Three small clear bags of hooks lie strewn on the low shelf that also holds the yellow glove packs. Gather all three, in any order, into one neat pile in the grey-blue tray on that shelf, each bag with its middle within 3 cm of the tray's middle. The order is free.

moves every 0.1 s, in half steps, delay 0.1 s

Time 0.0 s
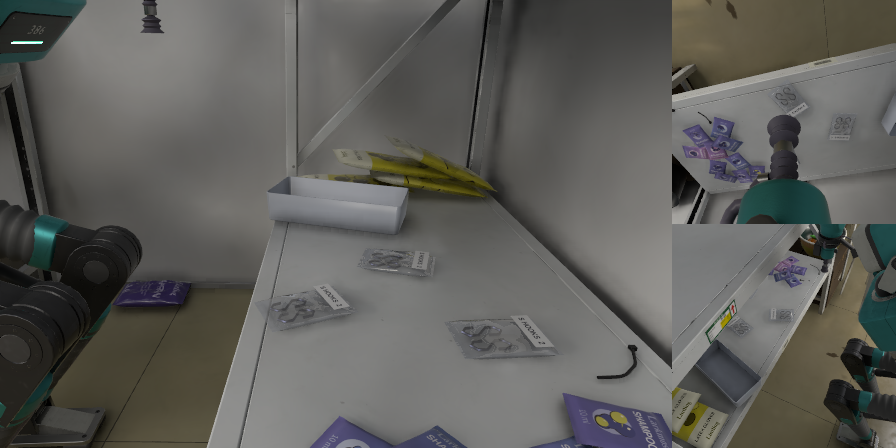C521 R449500391500600500499500600040e449471323

hold
R493514496
R484536492
R480562486
R483586480
R496598478e486550470
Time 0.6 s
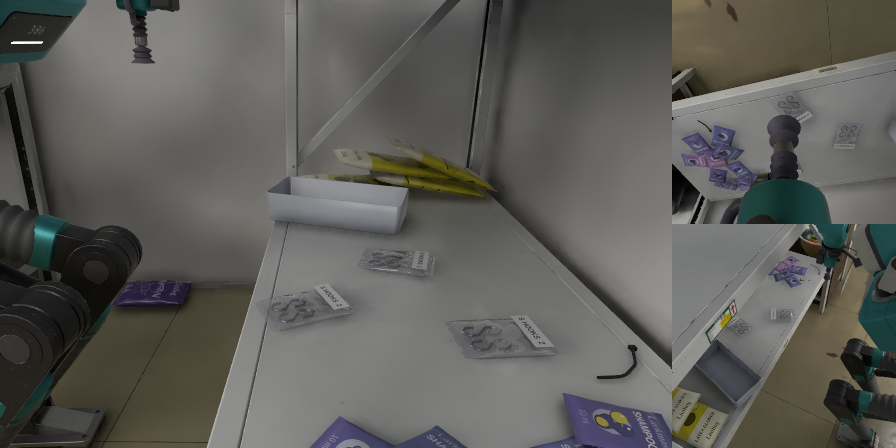C521 R445513388500600500499500600040e448478319

R513600478e483548471
R533598479e484552474
R548594480e487548482
R559586480
R570580481
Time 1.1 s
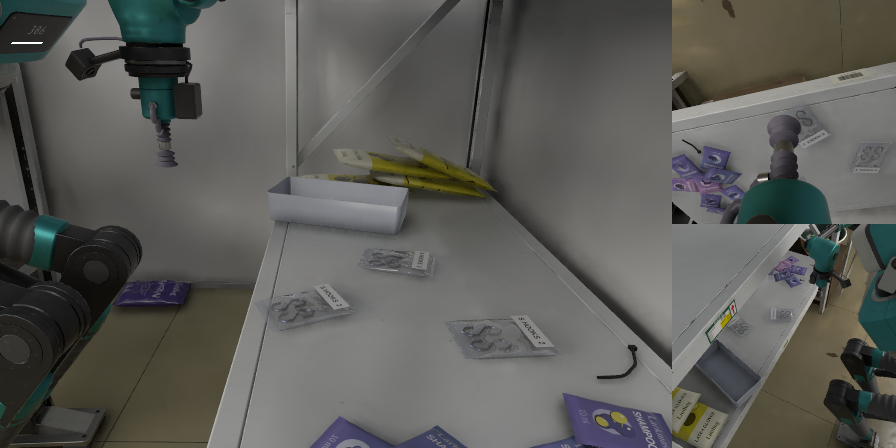C521 R455539382499600500499500600040e444491313

R578574483
R581566487
R571554489
R558542491
R538524495
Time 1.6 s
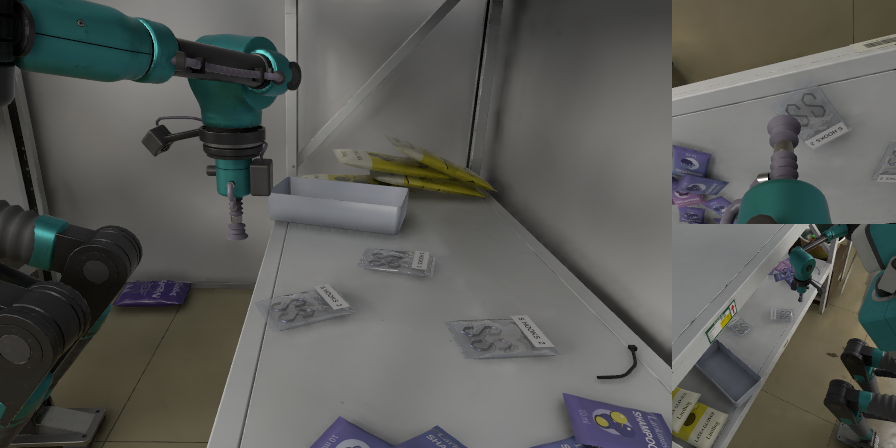C521 R473556379499600500499500600040e445498315

R516508499
hold
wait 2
R500498500
Re503498499
R500498500e504504497
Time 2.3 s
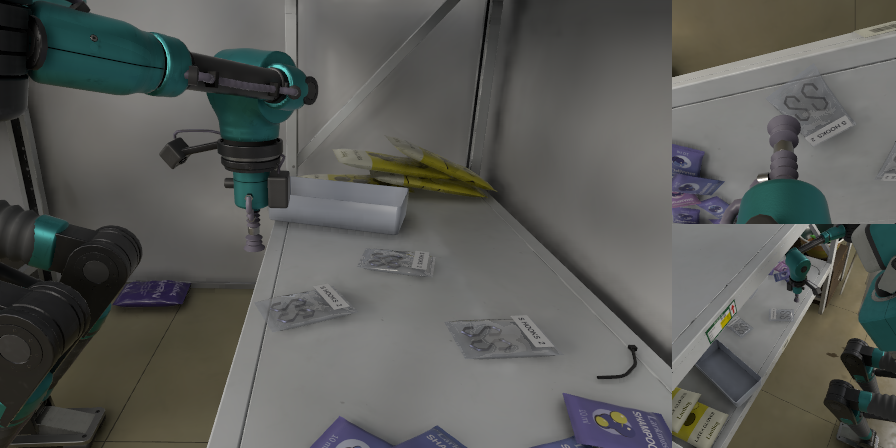C521 R477558378500600500499500600040e447499316

Re504512496
Re505518494
Re505522494
Re505522494
Re507520495
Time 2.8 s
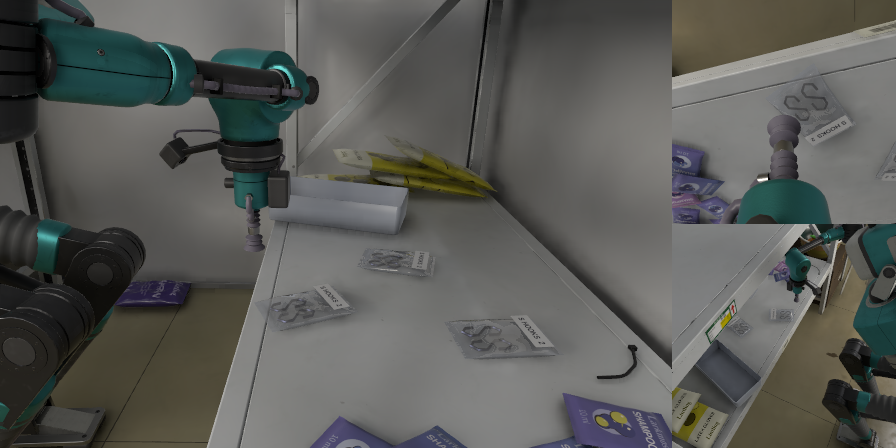C521 R477558378500600500499500600040e448503315

Re507522495
Re506524496
R500500500e506520496
Re505516498
Re504512500
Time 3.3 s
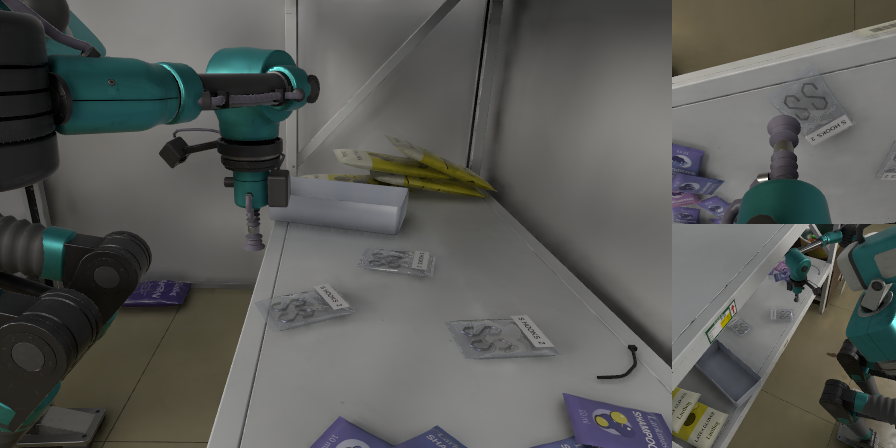C521 R477558378500600500499500600040e450510314

hold
Re502508501
hold
R500502500
hold
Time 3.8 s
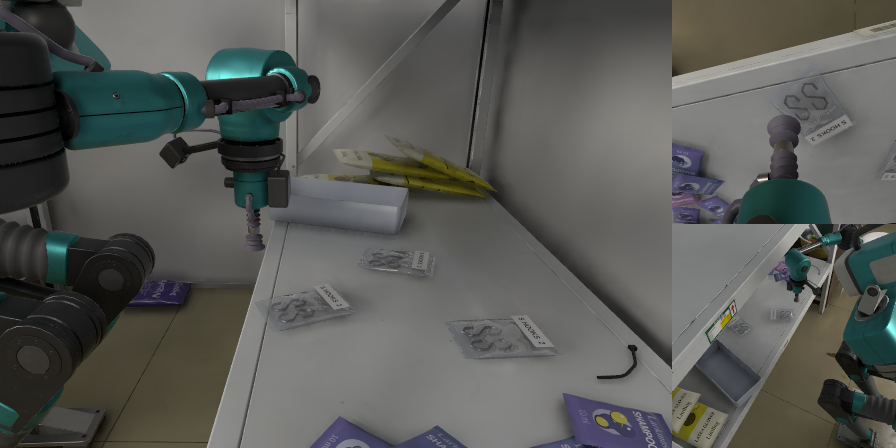C521 R477557378500600500499500600040e450511313

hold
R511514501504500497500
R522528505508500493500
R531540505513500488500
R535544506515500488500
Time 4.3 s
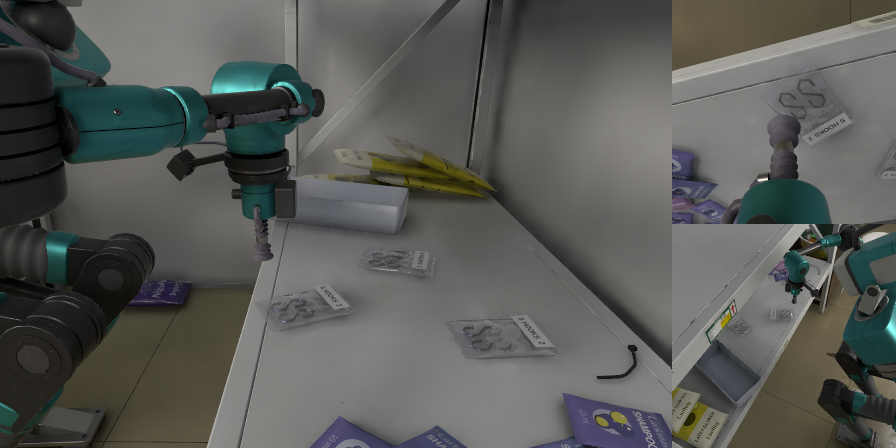C521 R480562379503600504499496600040e450513313

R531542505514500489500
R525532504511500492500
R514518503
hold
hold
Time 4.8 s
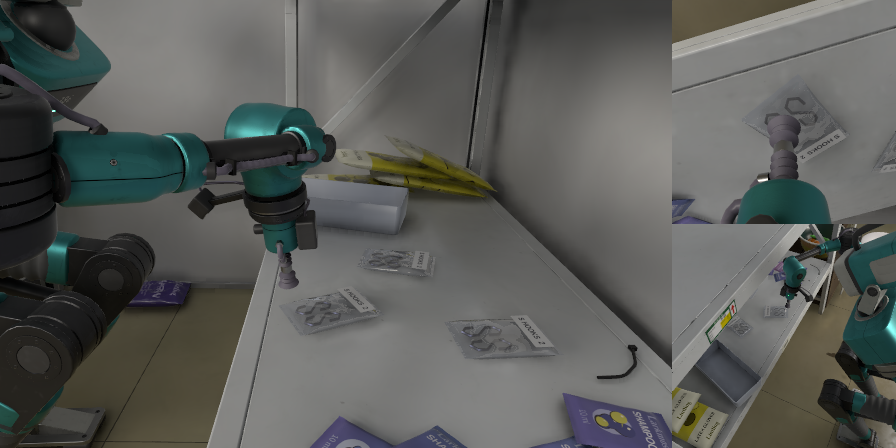C521 R487570380510599513499487599040e448518312

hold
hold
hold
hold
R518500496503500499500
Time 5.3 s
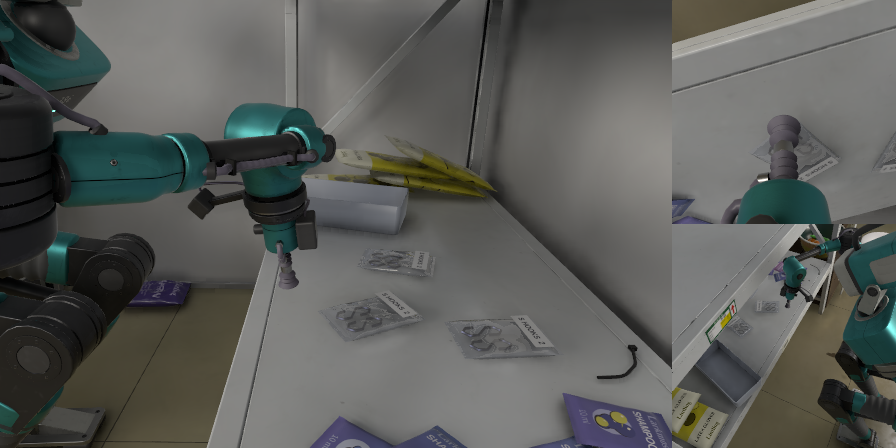C521 R486570380510599513499487599040e448518313

R538500490
R557500488
R567498487
R561498486
R546500489
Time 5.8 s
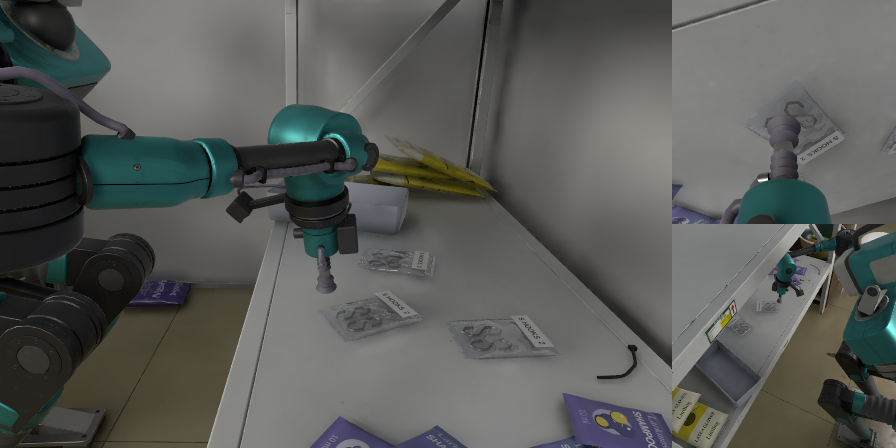C521 R500570377510598515498485599040e451519315

R525500495
hold
hold
hold
R511516501500500500460e507500508
R520534501
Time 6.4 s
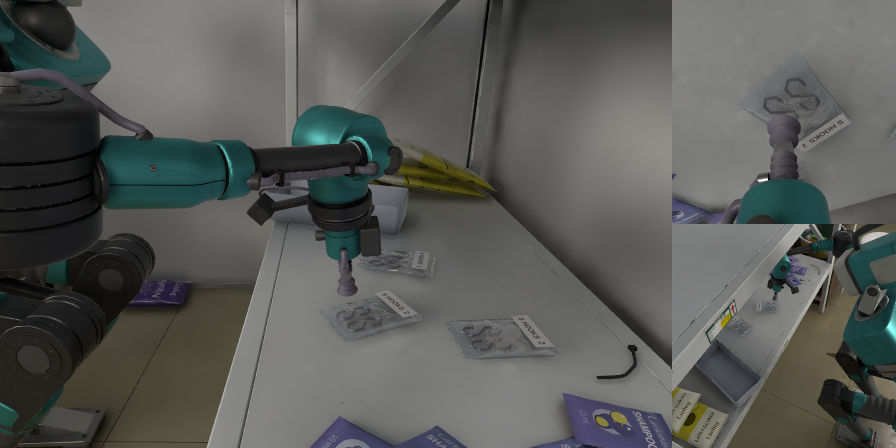C521 R504570376511598515498486599040e453519318

R517540502
R511538501
R504530500
R501522498
R500512500
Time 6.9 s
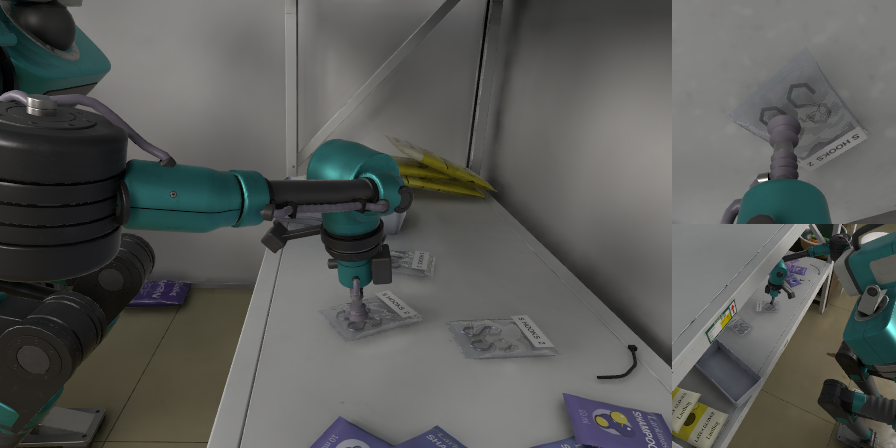C521 R508579376510598515498486599000e455523320

hold
hold
hold
R500478504
R497454514
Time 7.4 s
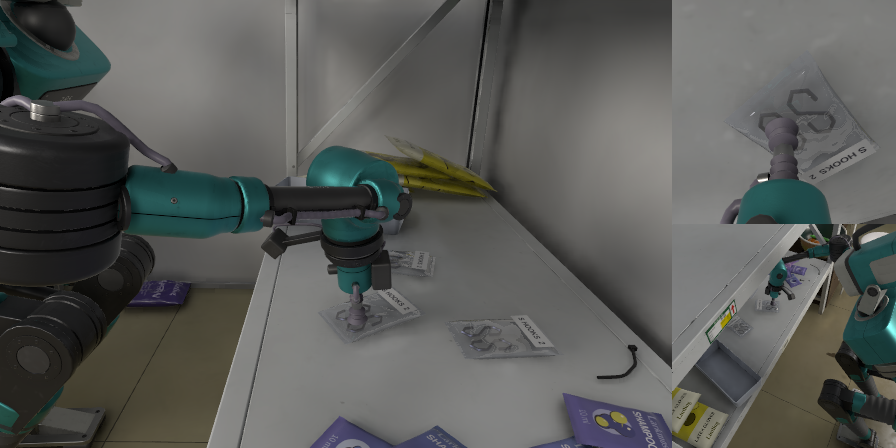C521 R508580376510598514498486599000e455523320

R494438539500506500500
R491436567502512501500
R488448586502516501500
R485464596504522502500e538480557
R485476602505524503500e538484566
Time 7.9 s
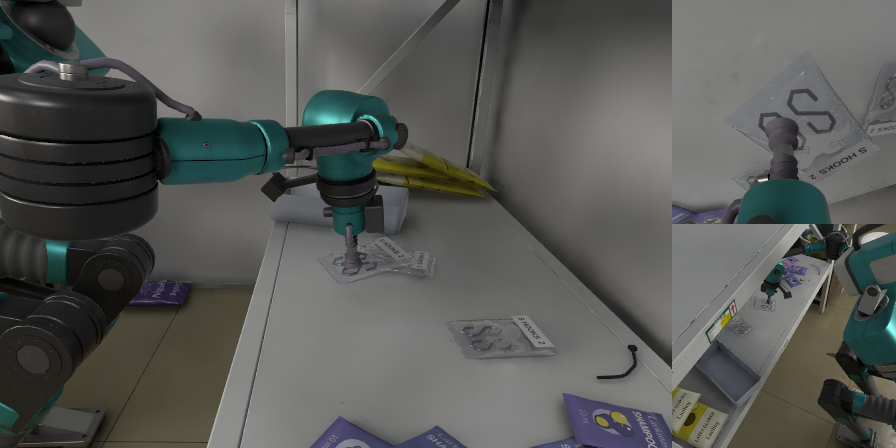C521 R506566390511598514506485599000e460518326

R485484605505526503500
R485490605505528503500
R485494605506530501500
R485498606504530500500
R483500606504530502500
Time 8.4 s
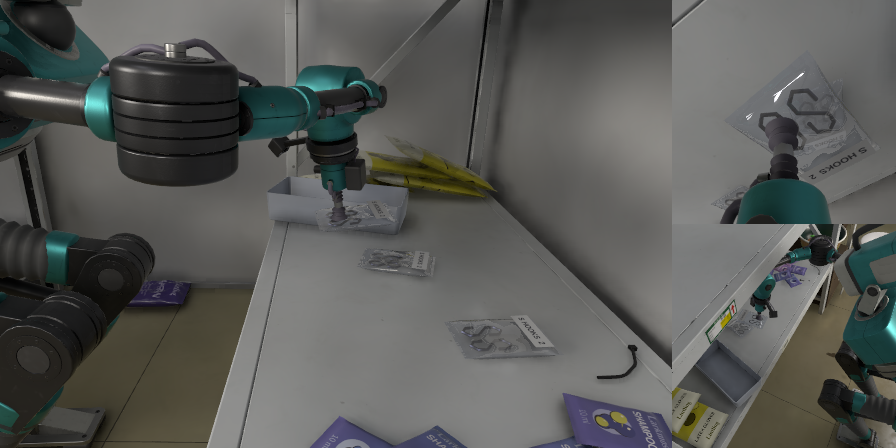C521 R502562418512598515532482593000e469515347

R484500604506528501500
R485500605506528501500
R485500605504526500500
R484500604504522500500
R484500604504520500500
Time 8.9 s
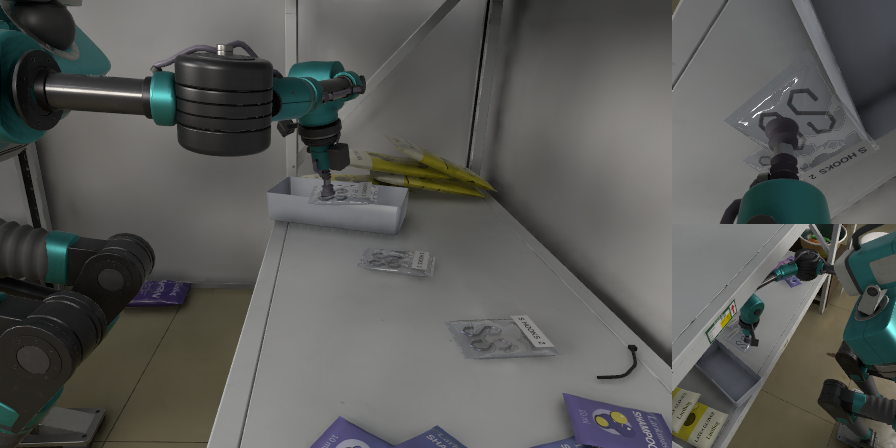C521 R497562450515598515557479579000e471516379

R485500600504516502500
R488500581503508499500
R492500561
R497500532
R499500511500500500500
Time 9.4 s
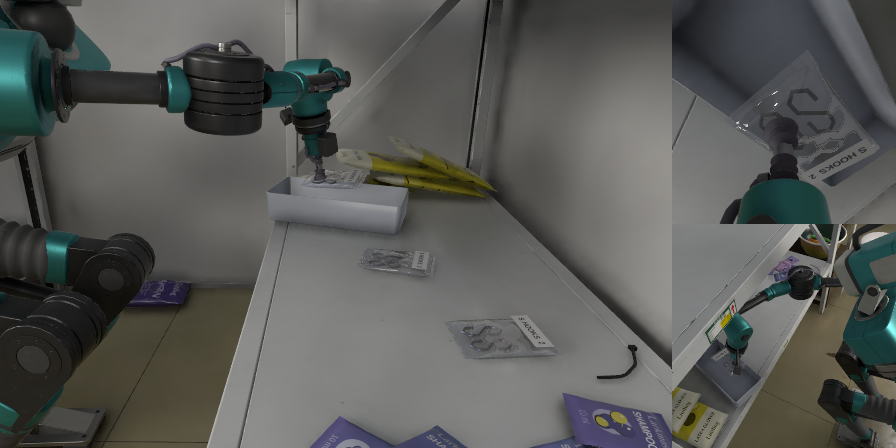C521 R494562472516598515565478573000e465516399

R500500500
hold
hold
hold
R503516499
R504534500
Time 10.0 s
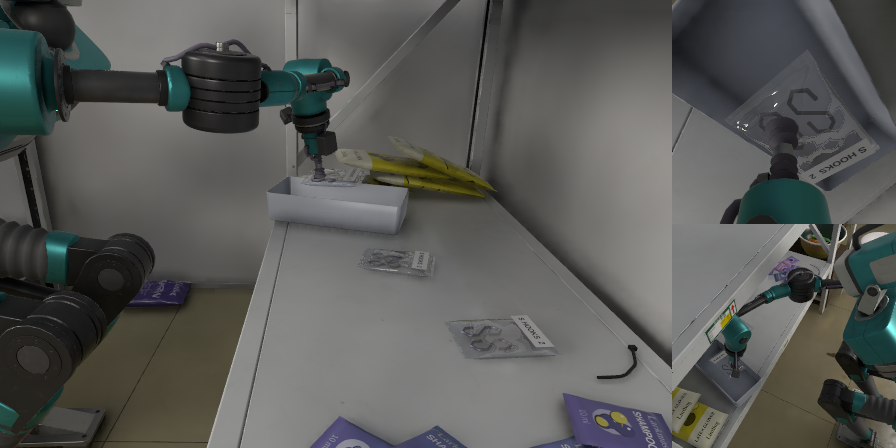C521 R494562473516598515565478573000e465516399

R504550502
R502556501
R502548501
R500536500
R500526500
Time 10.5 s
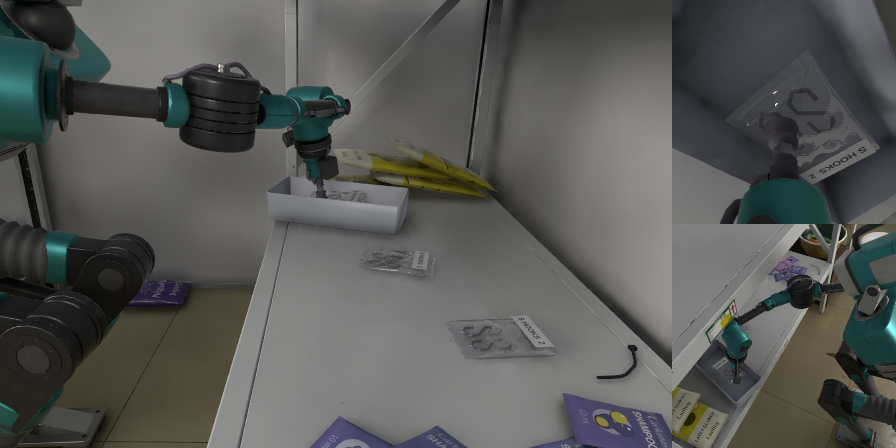C521 R495574473516598515565479573000e464522401

R500518500500500500530
R500510500
hold
R500500500
hold
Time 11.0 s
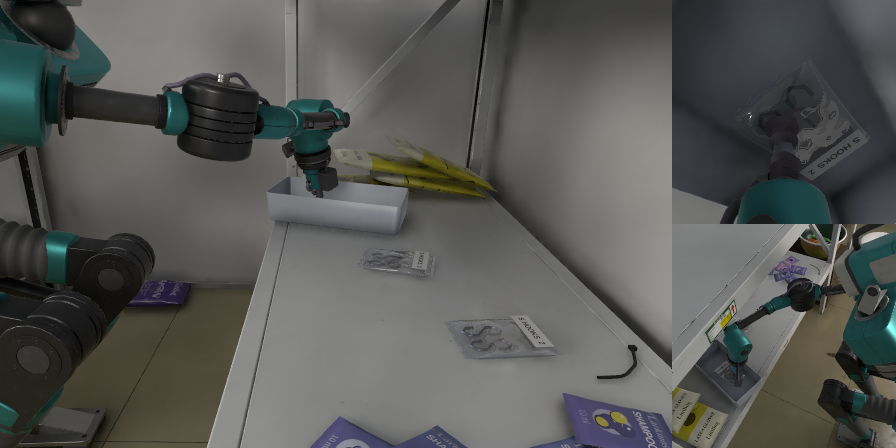C521 R495578473516598515565479573040e463524401

hold
R501474498
R504448491
R512432472
R522428453
R533446429497500501500
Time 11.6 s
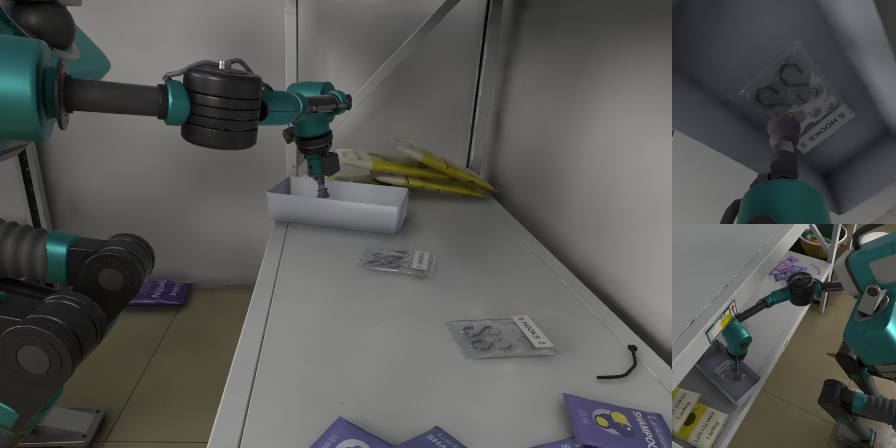C521 R496567469516598515565478573040e467517394

R540474411496500503500
R544498403
R544512403496500503500
R544520403
R544522403
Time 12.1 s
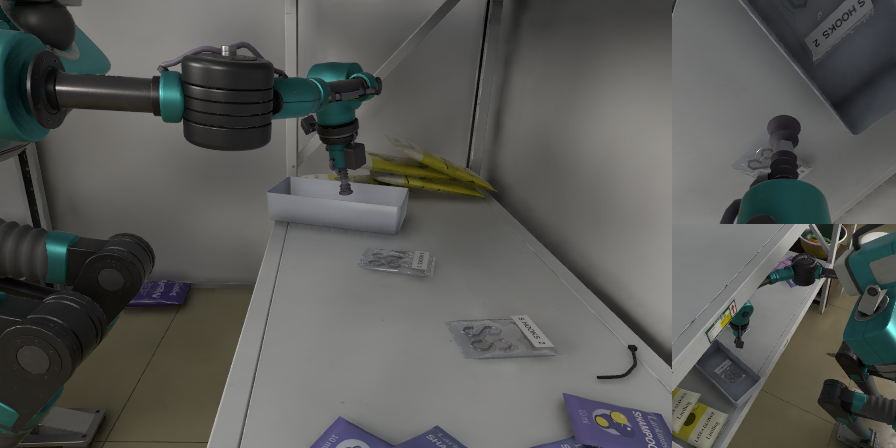C521 R508563444514598513565481574040e472517372

R543522405499500502500
R541520409496500503500
R534518423
R526514444
R514506471
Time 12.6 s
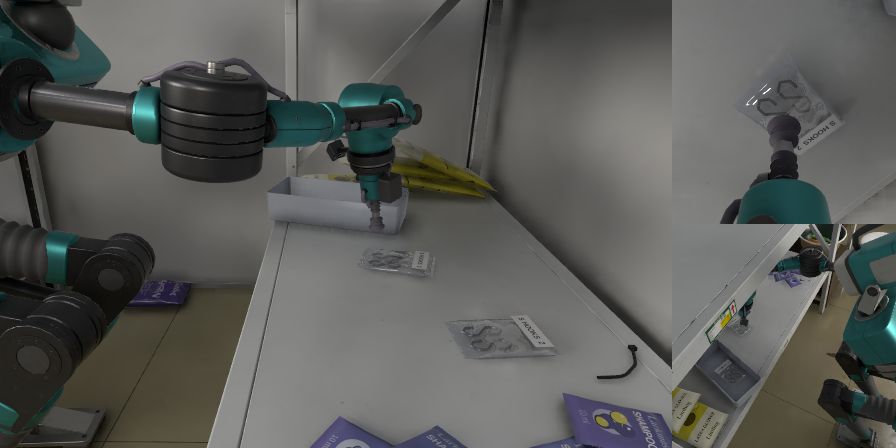C521 R518569420513599511565483574040e471520358

R504500493
hold
R500500500
R500504500500500500460
R502520501
R503536504
